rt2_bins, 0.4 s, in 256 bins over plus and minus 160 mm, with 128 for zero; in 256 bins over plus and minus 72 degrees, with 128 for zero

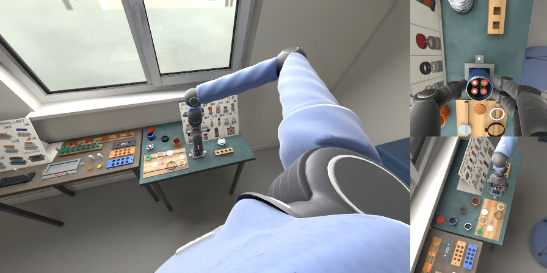R 621 -334 72, 0 0 -100, -93 38 0, 44, tips 0 -34 176, 15 32 178, -15 32 178. Head -35 46. Camera 122 -53 773, 57 -39 -72, -57 -82 0

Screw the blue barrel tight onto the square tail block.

0 127 127 128 128 129 55 207 128 128 128 128 128 128 128 128 128 128 128
